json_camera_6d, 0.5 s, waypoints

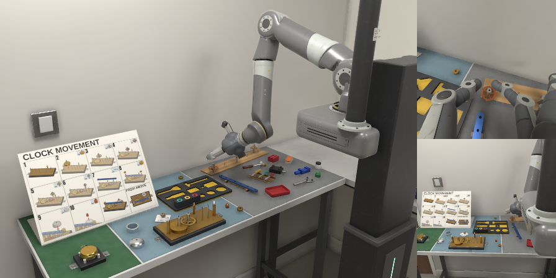R 24 68 1701, -64 37 68, 61 -29 74, 20, tips 0 -23 176, 30 125 157, 0 21 178, -30 125 157. Camera 1599, 0 -94 -34
{"arm": {"position": [0.024, 0.068, 1.701], "rotation": [-0.467, -0.883, 0.037, 0.611, -0.292, 0.736], "gripper": 0.020, "thumb": [0.000, -0.023, 0.176], "index": [0.030, 0.125, 0.157], "middle": [0.000, 0.021, 0.178], "ring": [-0.030, 0.125, 0.157]}}

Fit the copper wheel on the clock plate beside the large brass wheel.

{"arm": {"position": [0.027, 0.077, 1.717], "rotation": [-0.456, -0.889, 0.051, 0.638, -0.286, 0.715], "gripper": 0.020, "thumb": [0.000, -0.023, 0.176], "index": [0.030, 0.124, 0.157], "middle": [0.000, 0.020, 0.178], "ring": [-0.030, 0.125, 0.157]}}
